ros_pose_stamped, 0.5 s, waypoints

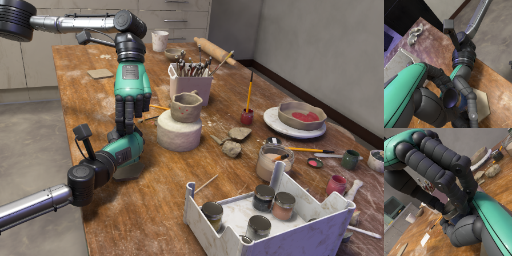R 533 23 89, 9 99 -5, 99 -9 9, 0, tips 15 46 120, 21 50 125, 3 45 122, -12 47 122, -27 49 109. L 526 -36 126, 1 0 -100, 22 98 0, 33, tips 15 -21 125, 24 -69 125, 5 -69 125, -10 -43 56, -22 -42 51. Camera 378 -706 506, 37 79 -49, 92 -38 9
right_pose: {position: {x: 0.5334, y: 0.0227, z: 0.0888}, orientation: {x: -0.513, y: -0.512, z: -0.530, w: 0.441}}
right_gripper: {position: 0.0000}
right_thumb: {thumb_x: 0.0145, thumb_y: 0.0456, thumb_z: 0.1202}
right_index: {index_x: 0.0212, index_y: 0.0503, index_z: 0.1249}
right_middle: {middle_x: 0.0031, middle_y: 0.0447, middle_z: 0.1225}
right_ring: {ring_x: -0.0122, ring_y: 0.0473, ring_z: 0.1220}
right_little: {little_x: -0.0272, little_y: 0.0486, little_z: 0.1090}
left_pose: {position: {x: 0.5265, y: -0.0356, z: 0.1258}, orientation: {x: 0.109, y: 0.994, z: 0.002, w: 0.003}}
left_gripper: {position: 0.0334}
left_thumb: {thumb_x: 0.0151, thumb_y: -0.0207, thumb_z: 0.1245}
left_index: {index_x: 0.0238, index_y: -0.0692, index_z: 0.1251}
left_middle: {middle_x: 0.0055, middle_y: -0.0691, middle_z: 0.1251}
left_ring: {ring_x: -0.0100, ring_y: -0.0431, ring_z: 0.0559}
left_little: {little_x: -0.0218, little_y: -0.0416, little_z: 0.0511}

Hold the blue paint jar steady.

right_pose: {position: {x: 0.5328, y: 0.0257, z: 0.0890}, orientation: {x: -0.517, y: -0.516, z: -0.524, w: 0.438}}
right_thumb: {thumb_x: 0.0204, thumb_y: 0.0731, thumb_z: 0.1050}
right_index: {index_x: 0.0183, index_y: 0.0240, index_z: 0.1101}
right_middle: {middle_x: 0.0052, middle_y: 0.0391, middle_z: 0.1189}
right_ring: {ring_x: -0.0122, ring_y: 0.0481, ring_z: 0.1220}
right_little: {little_x: -0.0271, little_y: 0.0486, little_z: 0.1090}
left_pose: {position: {x: 0.5258, y: -0.0385, z: 0.1265}, orientation: {x: -0.037, y: 0.999, z: -0.003, w: 0.002}}
left_gripper: {position: 0.0186}
left_thumb: {thumb_x: 0.0184, thumb_y: -0.0658, thumb_z: 0.1050}
left_index: {index_x: 0.0209, index_y: -0.0473, index_z: 0.1174}
left_middle: {middle_x: 0.0056, middle_y: -0.0491, middle_z: 0.1168}
left_ring: {ring_x: -0.0101, ring_y: -0.0433, ring_z: 0.0557}
left_little: {little_x: -0.0211, little_y: -0.0407, little_z: 0.0518}
